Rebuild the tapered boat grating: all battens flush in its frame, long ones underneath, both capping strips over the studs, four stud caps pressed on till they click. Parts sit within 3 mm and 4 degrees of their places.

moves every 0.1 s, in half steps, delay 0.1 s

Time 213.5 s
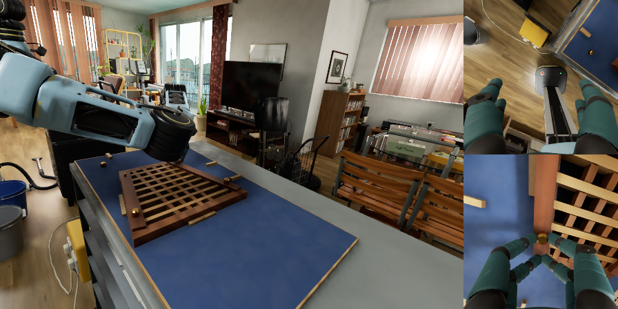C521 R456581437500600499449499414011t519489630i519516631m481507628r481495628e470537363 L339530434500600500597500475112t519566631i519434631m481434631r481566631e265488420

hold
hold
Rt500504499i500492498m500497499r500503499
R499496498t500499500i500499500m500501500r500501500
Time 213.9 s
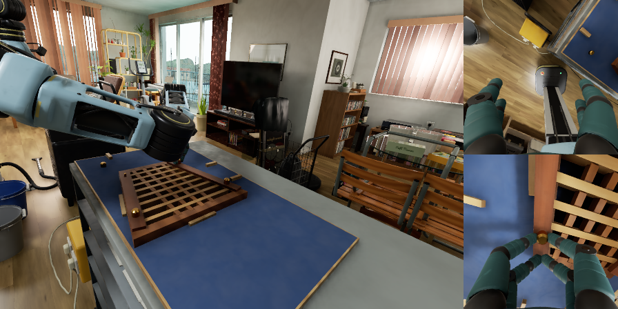C521 R456581437500600499449499414012t519489630i519516631m481507628r481495628e470537363 L339530434500600500597500475112t519566631i519434631m481434631r481566631e265488420

Rt500498500i500502500m500502500r500498500
Rt500496500i500504500m500504500r500496500
Rt500496500i500504500m500504500r500495500
R498496499
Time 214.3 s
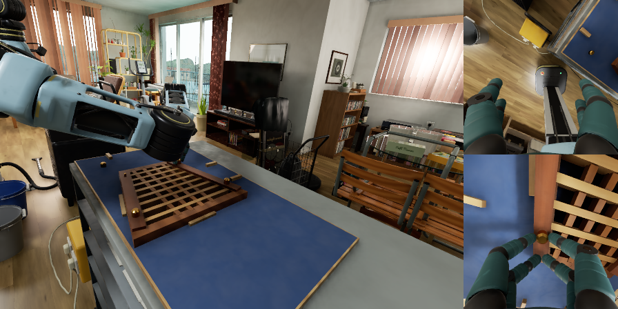C521 R456580437500600499449499414020t519484631i519520631m481511628r481491628e470536363 L339530434500600500597500475112t519566631i519434631m481434631r481566631e265488420

R497490497t500497500i500500499m500505501r500493501
R495482495502500499500i500498500m500505502r500493502
R497476497t500498500m500506502r500493502
R500474500r500495502
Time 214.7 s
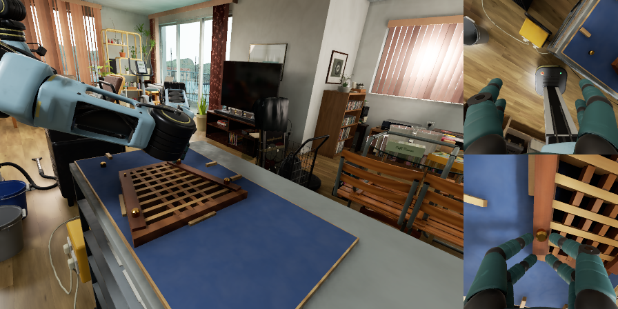C521 R456579437500600500450500414022t519482631i519520631m481515630r481485629e470536363 L339530434500600500597500475112t519566631i519434631m481434631r481566631e265488420

R505480509m500503501
R509486518r500498501
R512496520
R509500518r500499500
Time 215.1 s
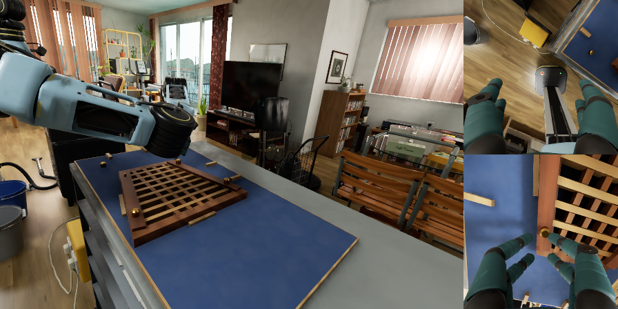C521 R457576439500600500449500414022t519481631i519519631m481519631r481481631e469535365 L339530434500600500597500475112t519566631i519434631m481434631r481566631e265488420

R507506509m500501500
R503508503
R500510500
R498512499
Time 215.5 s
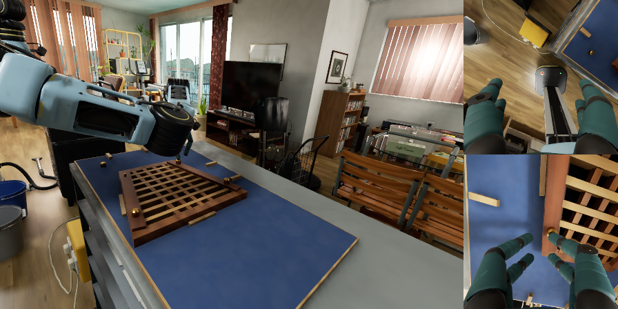C521 R458577441500600500449500414022t519481631i519519631m481519631r481481631e469535366 L339530434500600500597500475112t519566631i519434631m481434631r481566631e265488420

R498512499
R499514498i500501500
Ri500502501
R500512500
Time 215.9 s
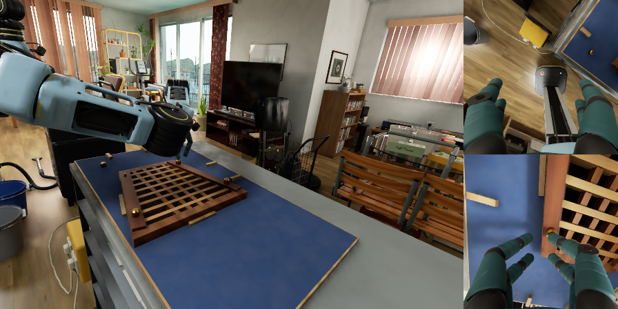C521 R458577441500600500449500414021t519481631i519518630m481520631r481481631e468535366 L339530434500600500597500475112t519566631i519434631m481434631r481566631e265488420

Ri500502502
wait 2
R500500500i500503502
R500492500
R500486500i500503502
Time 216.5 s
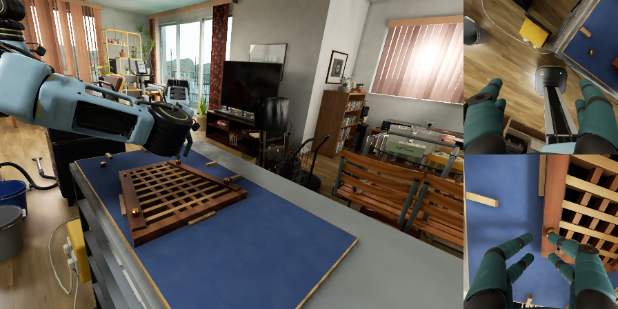C521 R458577441500600499449500414022t519481631i519519630m481520631r481481631e468535366 L339530434500600500597500475112t519566631i519434631m481434631r481566631e265488420

R498482499t500499500i500504502m500501500r500499500
R493480496502498499500i500501500
R479484493500494500500i500499499r500499500
R452492492500484500500
